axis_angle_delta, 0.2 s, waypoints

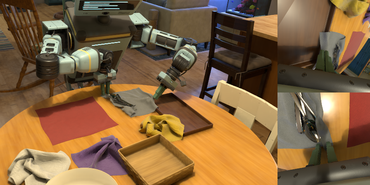R 325 -73 18, 1 0 -100, 10 -99 0, 17. L 535 115 52, 0 -65 -76, 0 -76 65, 0. Base. Camera 1532 -611 717, -75 47 -47, 51 86 5

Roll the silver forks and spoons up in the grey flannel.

right position: 0.0 0.0 0.1; gripper: 0.9
left position: 0.0 0.0 -0.1; rotation: 0.99 -0.14 -0.07 0.3; gripper: 0.0
base: 0.0 0.0 0.0
